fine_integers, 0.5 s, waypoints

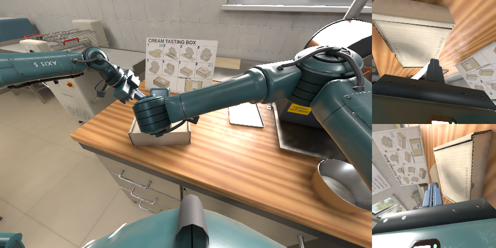R 491 83 166, 85 5 -52, -52 -3 -85, 0. L 567 172 134, 23 -52 -82, 97 5 23, 0. Base. Head 2 42. Camera 112 3 439, 74 2 -68, 3 -100 0
49143,8301,16595,-16403,15486,-8621,0,56687,17173,13448,18234,18010,-2888,0,0,0,0,312,7416

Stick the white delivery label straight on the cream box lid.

49611,8958,15827,-16366,15236,-8667,0,57316,15879,13264,18204,17998,-2859,0,-9,2,4,308,7416
